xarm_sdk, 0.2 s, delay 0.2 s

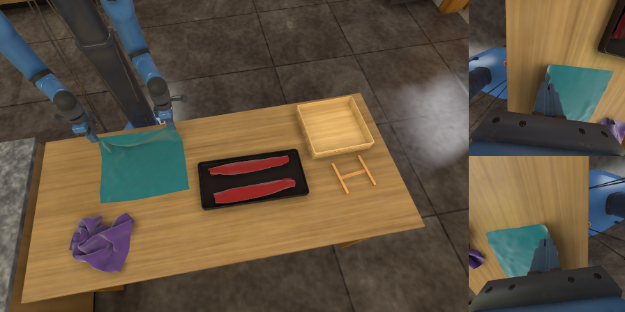R 342 -54 116, 16 0 -99, -99 2 -16, 2. L 343 284 113, 16 0 -99, 99 -2 16, 2. Base. Camera 1034 459 1121, -44 6 -90, 19 98 -2
right.set_servo_cartesian([342.3, -53.7, 115.8, -170.6, 0.1, -91.1])
right.set_gripper_position(21)
left.set_servo_cartesian([342.6, 283.7, 113.4, 170.6, 0.0, 88.7])
left.set_gripper_position(19)
base.move(0.0, 0.0, 0.0)

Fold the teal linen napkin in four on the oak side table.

right.set_servo_cartesian([396.8, -52.1, 127.3, -168.8, -0.2, -91.1])
right.set_gripper_position(28)
left.set_servo_cartesian([393.4, 287.7, 122.9, 168.8, -0.2, 88.7])
left.set_gripper_position(32)
base.move(-0.1, -0.1, 0.0)
